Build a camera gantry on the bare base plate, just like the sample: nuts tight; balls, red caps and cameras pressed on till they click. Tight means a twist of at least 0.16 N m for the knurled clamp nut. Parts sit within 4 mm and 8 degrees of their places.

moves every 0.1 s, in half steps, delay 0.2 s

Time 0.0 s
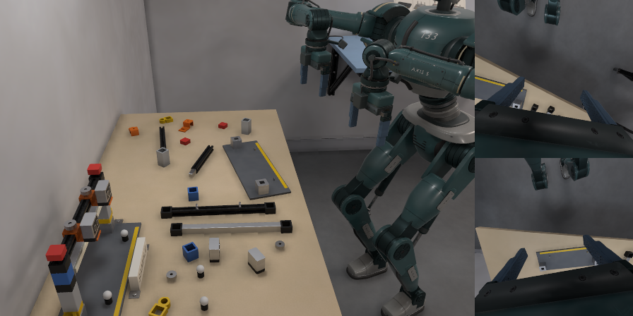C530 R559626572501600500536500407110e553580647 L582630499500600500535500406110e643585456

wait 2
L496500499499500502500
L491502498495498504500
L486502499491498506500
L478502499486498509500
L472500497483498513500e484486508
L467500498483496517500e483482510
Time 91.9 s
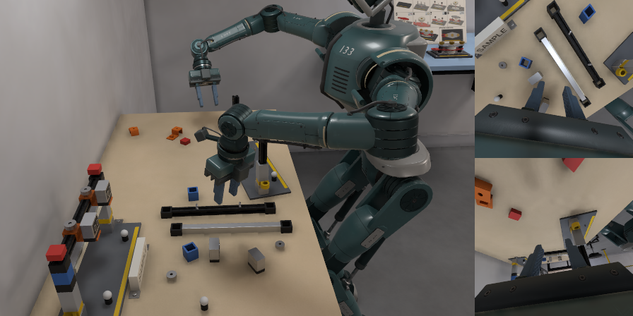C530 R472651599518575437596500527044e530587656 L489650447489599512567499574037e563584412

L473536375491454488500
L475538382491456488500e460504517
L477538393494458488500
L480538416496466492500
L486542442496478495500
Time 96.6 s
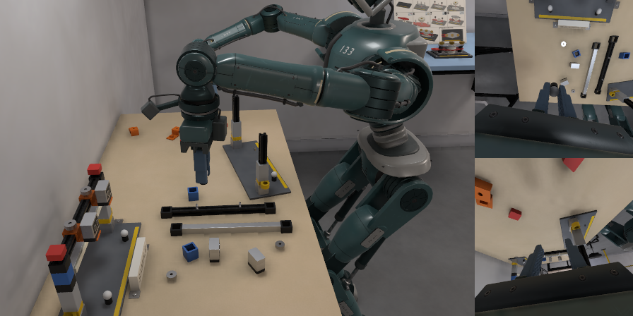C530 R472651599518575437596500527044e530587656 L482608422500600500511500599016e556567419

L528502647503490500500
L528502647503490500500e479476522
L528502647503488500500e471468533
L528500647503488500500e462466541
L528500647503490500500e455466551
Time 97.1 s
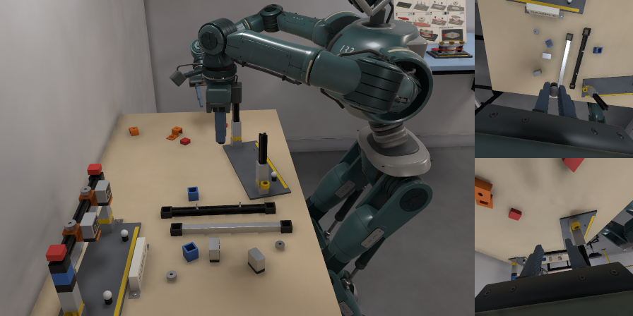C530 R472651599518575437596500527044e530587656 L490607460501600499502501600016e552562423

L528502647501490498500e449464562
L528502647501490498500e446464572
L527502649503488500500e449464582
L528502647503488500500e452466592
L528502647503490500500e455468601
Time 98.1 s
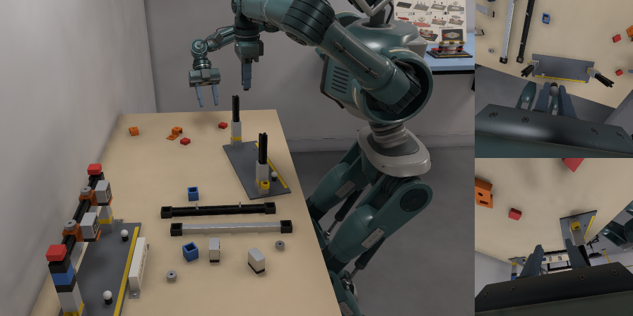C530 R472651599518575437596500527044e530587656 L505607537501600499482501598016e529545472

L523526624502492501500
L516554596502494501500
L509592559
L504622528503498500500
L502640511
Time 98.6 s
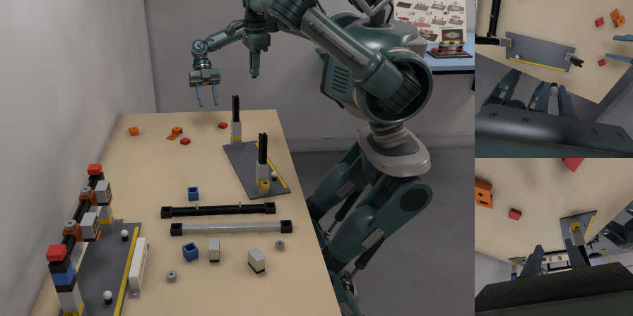C530 R472651599518575437596500527044e530587656 L510615569500600499474501596016e526549498

L499644504e478554526
L499644502e479560529
L500638500e470586517
L500622500e468598506
L500602500e476592499
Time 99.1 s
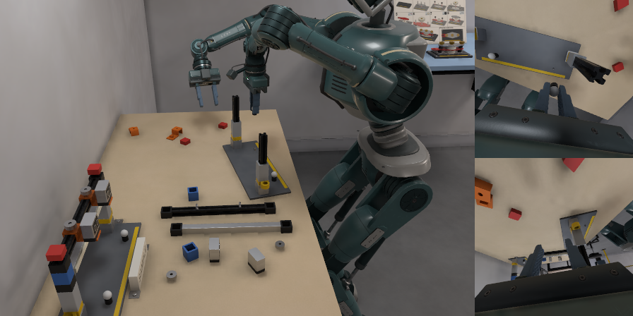C530 R472651599518575437596500527044e530587656 L511652571501600499473501596016e519567505

L500566500e486566499
L500538500e492542497
L498514499
hold
hold
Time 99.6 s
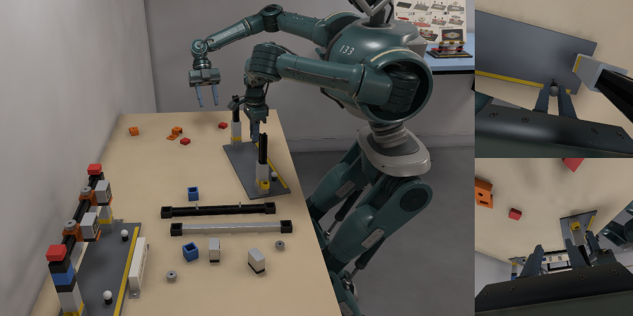C530 R472651599518575437596500527044e530587656 L511672571500600500473501596016e515583505

L500500500
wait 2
L500502500
L500506500
L503510500
L503510500e498512499
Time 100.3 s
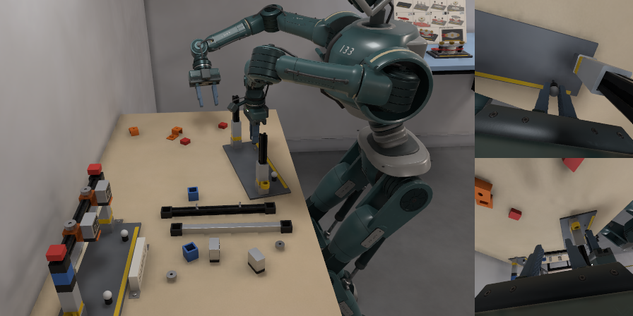C530 R472651599518575437596500527044e530587656 L511673571500600500473501596016e515583505

L503510500497500500500e498518499
L500510500e498520496
L500510500e498518496
L500510500
L500508500
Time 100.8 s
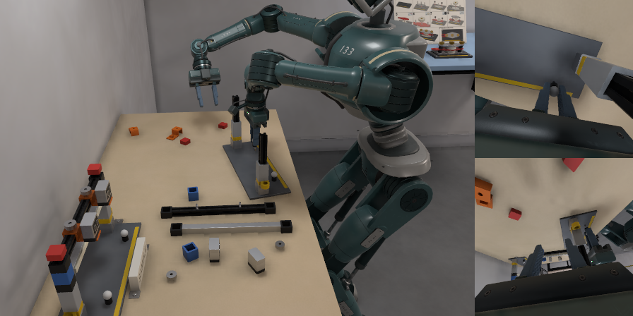C530 R472651599518575437596500527044e530587656 L511676571500600498473502596016e515587505

L500508500
L500510500
L500510500
L500506500
hold
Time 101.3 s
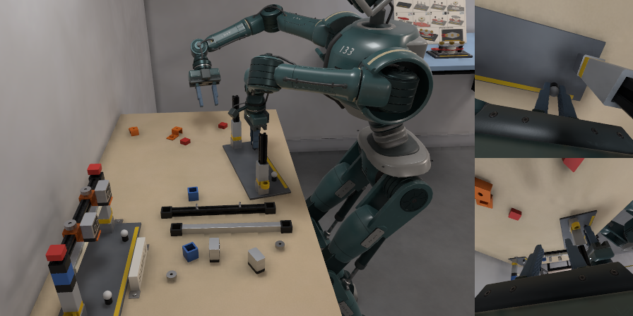C530 R472651599518575437596500527044e530587656 L511678571500600498473502596016e515589505

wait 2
L500502500
L500504500
L500508500
L500510500e498516493
L500514500e498524489
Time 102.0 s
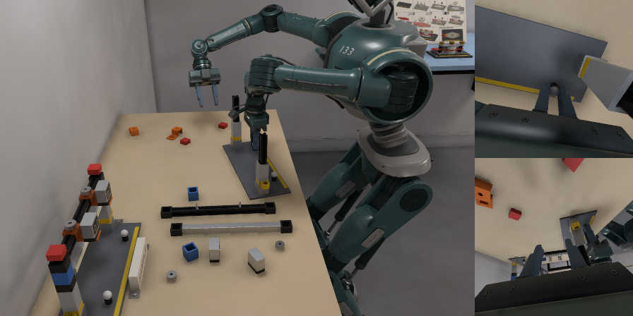C530 R472651599518575437596500527044e530587656 L511679571500600498473502596016e515590505

L500518500e499526492
L500522500
L500500500e499494502
hold
hold
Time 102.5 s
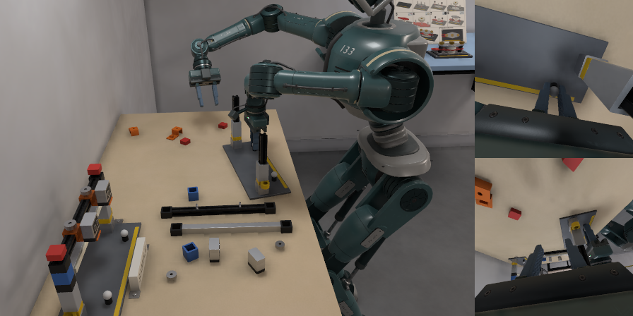C530 R472651599518575437596500527044e530587656 L511679570500600498473502596016e515592504

hold
hold
hold
L500500500500500500516
hold
hold
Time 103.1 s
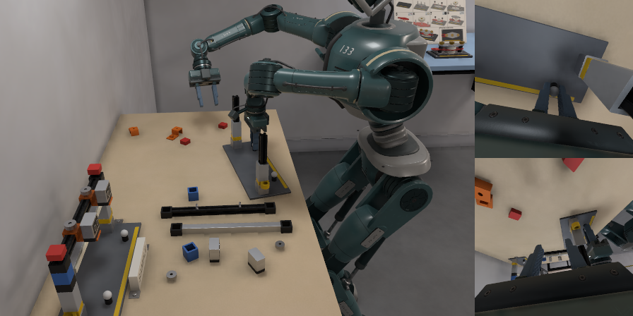C530 R472651599518575437596500527044e530587656 L511679570500600498473502596016e515592504

hold
hold
hold
L500494500
L500484500
L500468500
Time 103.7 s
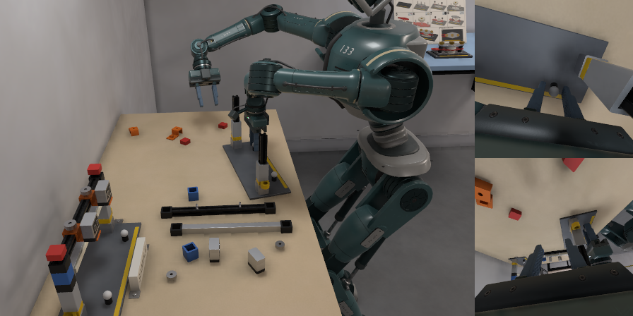C530 R472651599518575437596500527044e530587656 L512679570500600498473502596032e515591504

L500448500
L500424500
L500404500
L498392496500500500507
L498386489500502500500
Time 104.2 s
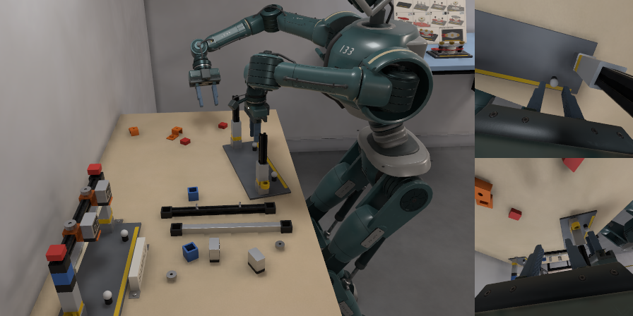C530 R472651599518575436596500527044e530587656 L511665570500600498473501596032e515582501

L496396472499502502500
L489422444499504504500
L483452415497506508500
L476478388497508510500
L474496371497508510500
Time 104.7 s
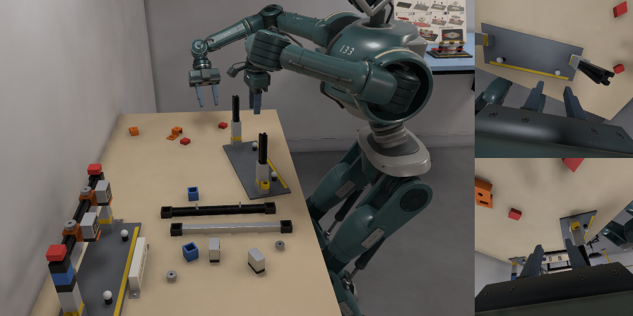C530 R472651599518575436596500527044e530587656 L510639562497600499476501597039e516568487

L474502364497508510500
L474502364496510512500
L474500367496510512500
L474502367496508512500e557500383
L473506368498508513500e566508387
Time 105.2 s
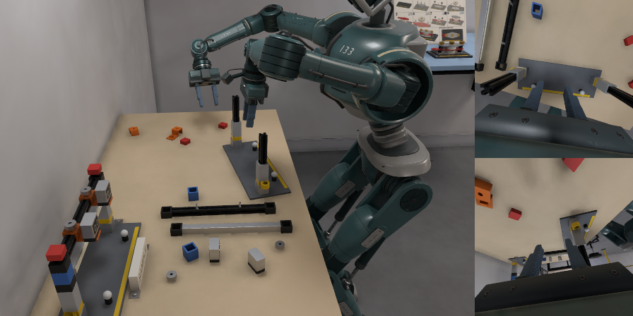C530 R472651599518575436596500527044e530587656 L503638527486599497484501599039e524565453

L474518371499508512500e570522395
L475536379497508510500
L477556386497508510500
L480574396497508510500
L481584401498506509500
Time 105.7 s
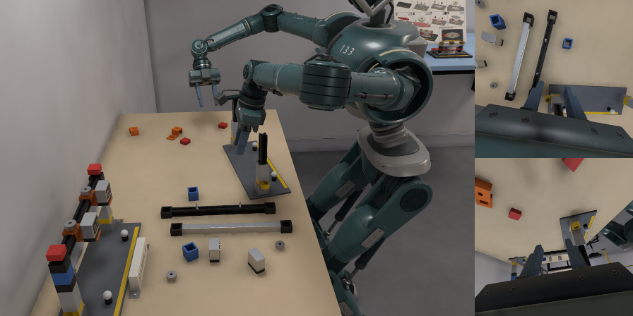C530 R472651599518575436596500527044e530587656 L496643493475597498492500600039e542573426

L481588409498506509500e547544460
L480582423498504509500
L482570444500504507500e522538484
L485556466e513540490
L489536484
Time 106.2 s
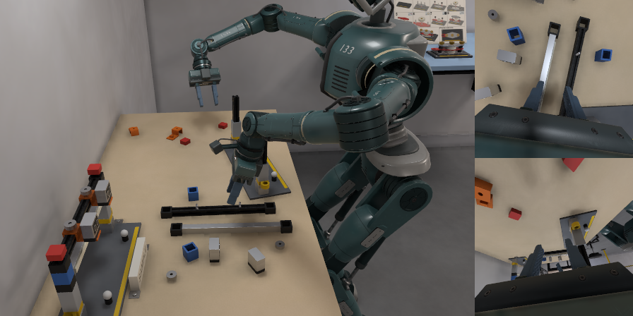C530 R472651599518575437596500527044e530587656 L492665469468595499497500600039e553585416

L492518497
hold
hold
L500500500
hold
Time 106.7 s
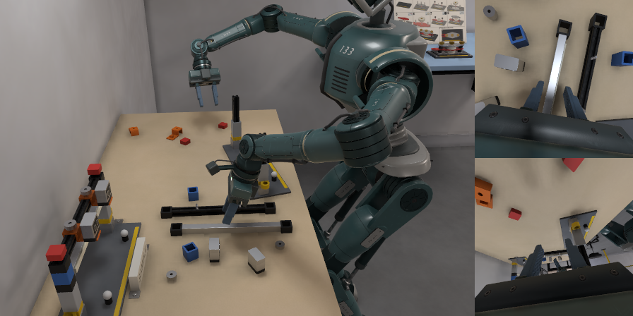C530 R472651599518575437596500527044e530587656 L489672466467594499498500600039e553589416

hold
L497506500
L496514499
L491524498
L488532499500500503500
L488532499
L491528498
L493520500
